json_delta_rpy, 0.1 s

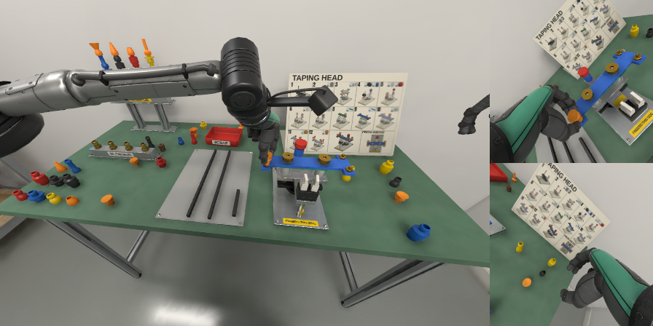R 527 -457 216, -1 0 -100, 99 17 -1, 40, tips 15 19 124, 23 74 126, 7 75 125, -10 41 66, -21 39 60. L 482 2 163, -1 0 -100, -97 25 0, 17, tips 16 -29 124, 25 -62 126, 5 -61 124, -11 -43 56, -22 -42 51. Base. Head 7 31. Camera 164 10 409, 75 10 -65, 12 -99 -2

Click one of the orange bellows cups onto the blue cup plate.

{"left": {"grip": 0.03}}
